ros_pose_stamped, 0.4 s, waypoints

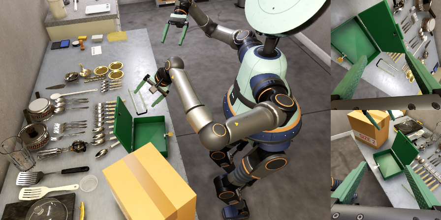R 414 -218 424, 32 78 -54, 91 -41 -5, 80. L 533 82 340, 55 -21 -81, 75 -31 59, 80. Camera 414 838 1018, 4 -71 -71, -100 0 -5
right_pose: {position: {x: 0.4144, y: -0.2182, z: 0.4237}, orientation: {x: -0.744, y: -0.466, z: -0.391, w: 0.277}}
right_gripper: {position: 0.0800}
left_pose: {position: {x: 0.5327, y: 0.0820, z: 0.3399}, orientation: {x: 0.790, y: 0.529, z: 0.180, w: 0.250}}
left_gripper: {position: 0.0800}

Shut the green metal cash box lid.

right_pose: {position: {x: 0.4143, y: -0.2182, z: 0.4237}, orientation: {x: -0.744, y: -0.466, z: -0.392, w: 0.277}}
left_pose: {position: {x: 0.5222, y: 0.1083, z: 0.3417}, orientation: {x: 0.835, y: 0.478, z: 0.244, w: 0.122}}
